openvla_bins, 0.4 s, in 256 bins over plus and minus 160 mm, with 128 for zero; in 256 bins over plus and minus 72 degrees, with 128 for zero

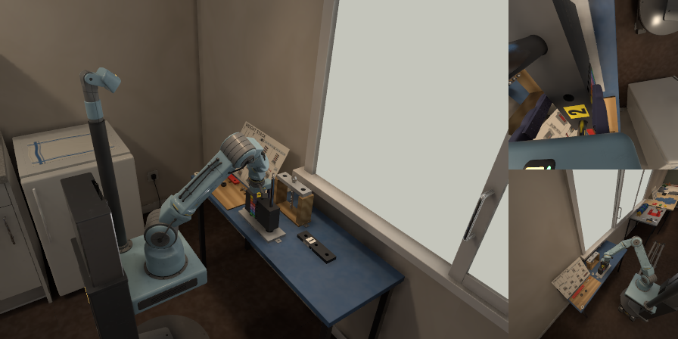R 8 139 1655, -4 86 51, -84 25 -49, 64. Base. Camera 1108, 3 -86 -50

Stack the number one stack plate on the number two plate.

111 116 79 128 128 128 224 128 128 128
